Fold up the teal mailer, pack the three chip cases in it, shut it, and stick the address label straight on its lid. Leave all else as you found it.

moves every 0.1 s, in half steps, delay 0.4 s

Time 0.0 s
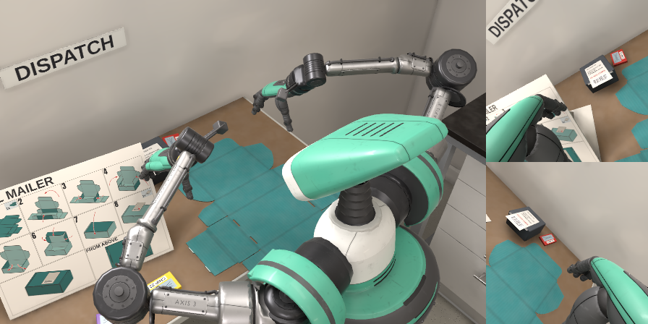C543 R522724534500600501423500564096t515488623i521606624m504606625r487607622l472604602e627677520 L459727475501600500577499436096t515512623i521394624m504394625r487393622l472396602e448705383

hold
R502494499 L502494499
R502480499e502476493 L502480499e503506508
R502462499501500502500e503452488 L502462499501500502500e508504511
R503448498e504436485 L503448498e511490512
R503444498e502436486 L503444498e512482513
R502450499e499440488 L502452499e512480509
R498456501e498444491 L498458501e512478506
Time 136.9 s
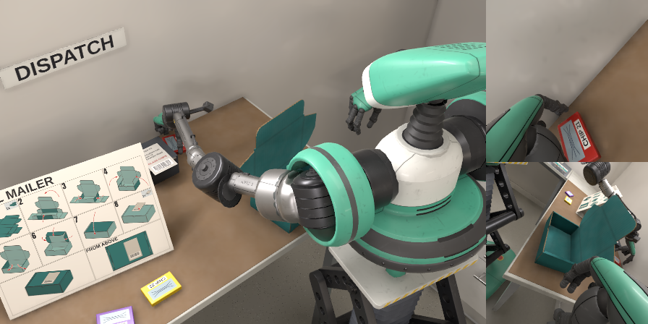C543 R591744550500600500411500454032t515523624i524570626m506570625r490540567l479540559e684701525 L448774567498600503540503408096t515512623i524398626m506394625r490460567l479461560e489713467

hold
hold
Lm500498500
hold
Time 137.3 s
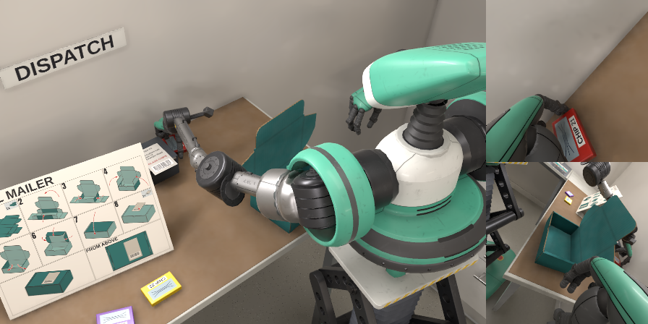C543 R591744550500600500411500454032t515523624i524570626m506570625r490540567l479540559e684701525 L448778567498600503540503408096t515512623i524398626m506394625r490460567l479461560e491714468

hold
Lm500497499
hold
Lt500489502i500503500m500504500
Li500503500m500504500
Li500502500m500504500
Lt500494501i500498499m500504500
Lt500499500i500492498m500504500
Lm500504500
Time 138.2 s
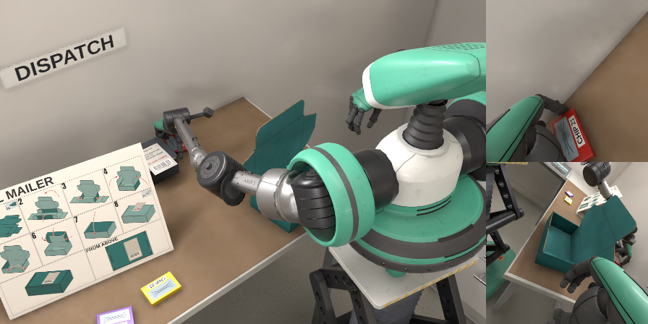C543 R591744550500600500411500454032t515523624i524570626m506570625r490540567l479540559e684701525 L448778567498600503540503408096t515511623i524399626m506395626r490460567l479461560e491713469

Lm500504500
Lm500504500
Lm500505500
Lm500504500
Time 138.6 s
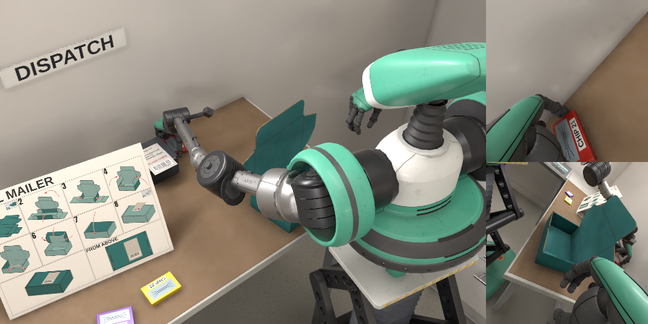C543 R591744550500600500411500454032t515523624i524570626m506570625r490540567l479540559e684701525 L448778567498600503540503408088t515505624i523403627m506400626r490460567l479461560e491713469

Lm500505500
Lt500496501i500501500m500501500
Lt500489502i500503501m500503500r500500498l500500499
Lt501483502i500506502m500505500r500500497l501500497
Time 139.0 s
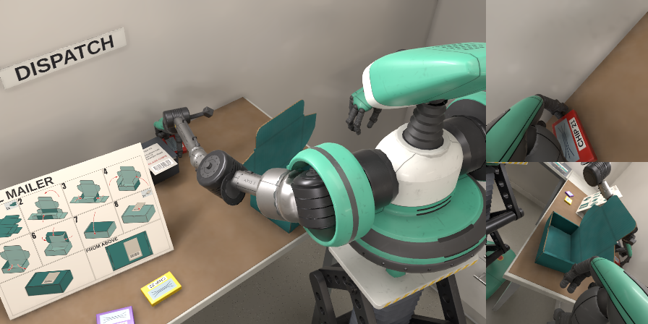C543 R591744550500600500411500454032t515523624i524570626m506570625r490540567l479540559e684701525 L448778567498600503540503408089t515505624i523397625m506405626r490460567l479461560e491713469

Lt501482501i500504501m500507499
Lt501484501r500500497
Lt500486501m500509499r500500497l501500497
Lt500486501i500502501m500511500
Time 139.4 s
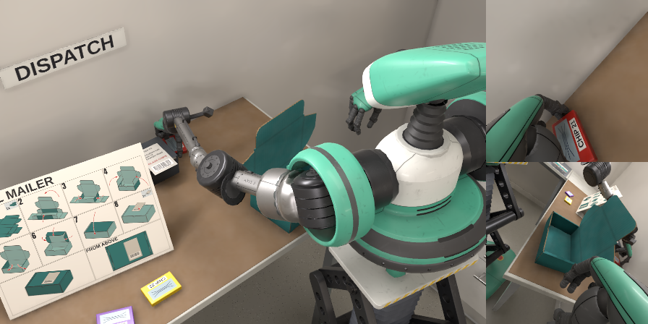C543 R591744550500600500411500454032t515523624i524570626m506570625r490540567l479540559e684701525 L448778567498600502540503408085t515504624i523400626m506407626r490460566l479461559e491713469

L501502502503500500500r500500497
Lm500510500r500499497l500500498
hold
hold
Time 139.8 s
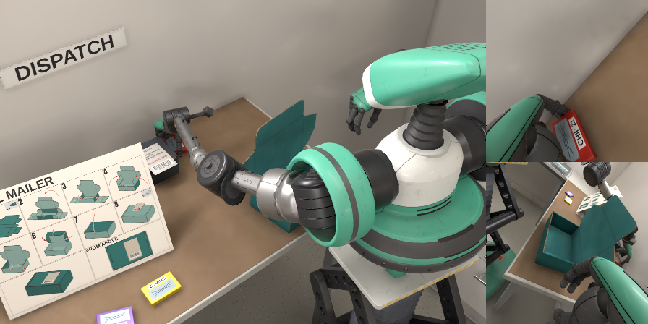C543 R591744550500600500411500454032t515523624i524570626m506570625r490540567l479540559e684701525 L448778567498600502540503408082t515501625i523403627m506406625r490460563l479461556e491713469

L499494498t501485501r500499498l500499498
L499484496
L503462490
L508434484r500499498l500499499
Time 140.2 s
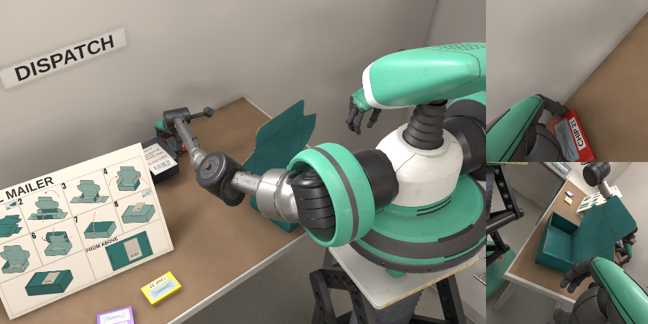C543 R591744550500600500411500454032t515523624i524570626m506570625r490540567l479540559e684701525 L448778567498600503540503408081t514502624i523404627m506406626r490459559l479461553e491714468

L513416478e459488454
L520416470
L528422464
L536430461
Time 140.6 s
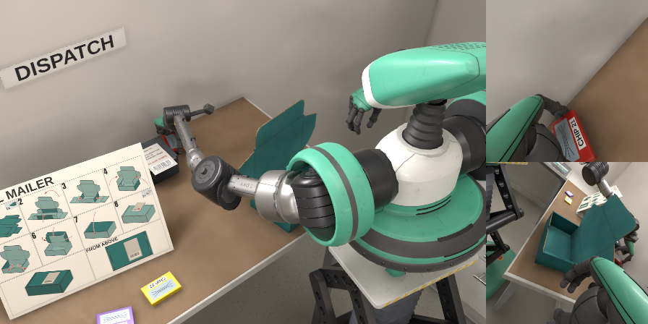C543 R591744550500600500411500454032t515523624i524570626m506570625r490540567l479540559e684701525 L448773566498600503540504408081t515501625i523404627m506406626r490459557l479460552e488714465

L544436458
L551444455
L560454453
L566462452
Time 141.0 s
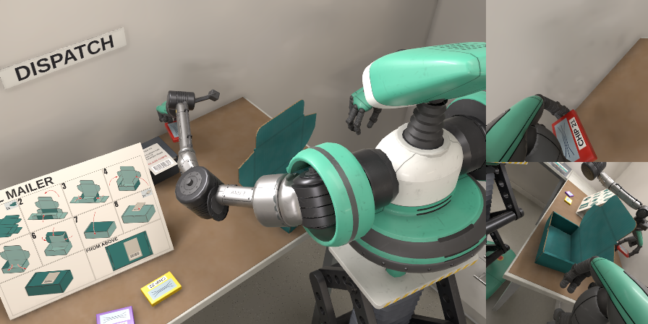C543 R591744550500600500411500454032t515523624i524570626m506570625r490540567l479540559e684701525 L454756560498600504540504408081t515501625i523404627m506406626r490458556l478459551e480712454

L554474463
L527488483
hold
hold
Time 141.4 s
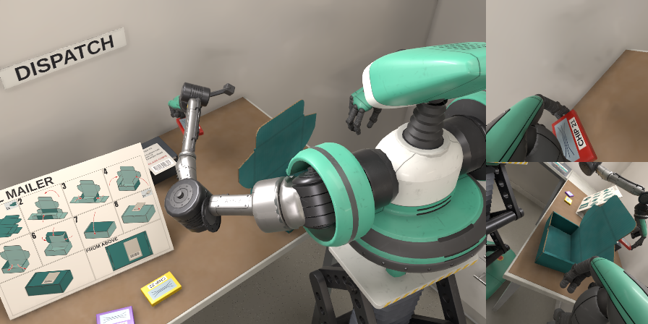C543 R591744550500600500411500454032t515523624i524570626m506570625r490540567l479540559e684701525 L463746552498600504540504408081t515501625i523404627m506406626r490458556l478459551e475712444

L500500500 B499500501
B492498508
B478494521
B463490536
